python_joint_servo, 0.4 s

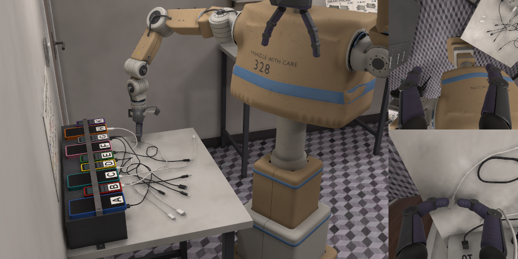R joints 66 87 -119 88 -35 -1 46, 177 -605 15, 3 -2 -100, 70 71 0, 14, tips 0 -16 130, 0 15 131. L joints 170 6 -118 94 -74 77 -102, 255 124 559, 0 0 -100, 0 -100 0, 126, tips 0 75 146, 0 -74 147. Torso joints 616. Base. Camera 1204 715 870, -64 -63 -44, -69 72 -2
right.servo_j([1.149, 1.527, -2.081, 1.539, -0.608, -0.017, 0.798])
right.gripper.move(0.014)
right.move_thumb(0.000, -0.016, 0.130)
right.move_index(0.000, 0.015, 0.131)
left.servo_j([2.960, 0.111, -2.056, 1.640, -1.294, 1.348, -1.782])
left.gripper.move(0.126)
left.move_thumb(0.000, 0.075, 0.146)
left.move_index(0.000, -0.074, 0.147)
torso.move(0.616)
base.move(0.000, 0.000, 0.000)

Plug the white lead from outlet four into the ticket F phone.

right.servo_j([1.101, 1.483, -2.106, 1.502, -0.534, -0.008, 0.823])
left.servo_j([2.961, 0.112, -2.055, 1.642, -1.294, 1.348, -1.781])
